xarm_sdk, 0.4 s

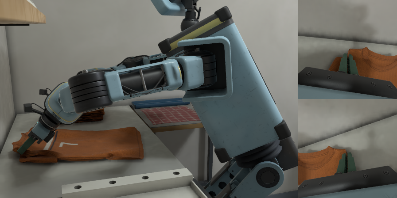R 733 91 831, 65 26 -71, 37 -93 0, 4. L 653 304 835, 67 24 -71, 34 -94 1, 4. Base. Camera -9 1208 1251, 23 -95 -23, -97 -23 -1
right.set_servo_cartesian([732.7, 90.8, 831.2, 179.8, -44.8, 22.1])
right.set_gripper_position(35)
left.set_servo_cartesian([652.6, 304.5, 835.4, 179.3, -45.0, 20.6])
left.set_gripper_position(32)
base.move(0.0, 0.0, 0.0)

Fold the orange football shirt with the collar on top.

right.set_servo_cartesian([735.1, 90.1, 830.2, 179.2, -45.0, 22.1])
right.set_gripper_position(0)
left.set_servo_cartesian([654.4, 307.9, 834.1, 179.9, -45.1, 20.4])
left.set_gripper_position(0)
base.move(-0.1, -0.1, 0.0)
